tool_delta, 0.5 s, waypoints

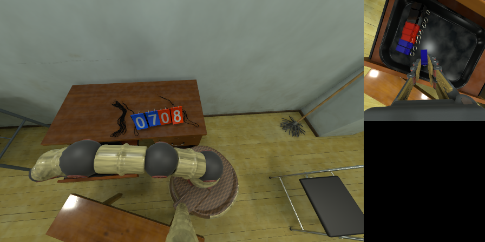R -640 874 151, -1 97 25, 87 -11 48, 19. Base. Camera 937, 1 86 51, 100 -1 0

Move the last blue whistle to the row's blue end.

R484457491488510393496 B500500500
